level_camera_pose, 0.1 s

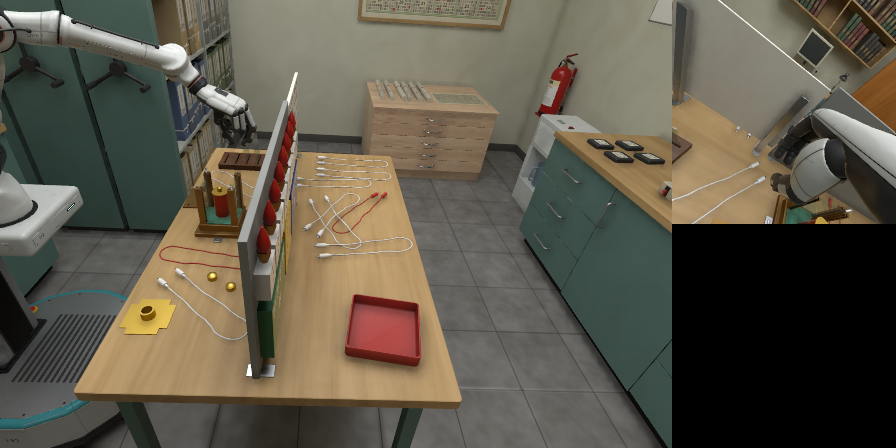R -301 534 1236, 11 99 1, 99 -11 -1, 25, tips 21 43 176, 34 89 178, 9 89 178, -14 57 93, -30 55 85. Base. Camera 753, 3 57 82, 100 -6 0
R425633559511599501599489499025t500500500i500500500m500500500r500500500l500500500 B500500500

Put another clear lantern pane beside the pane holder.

R426633546507600499600493499024l500500499
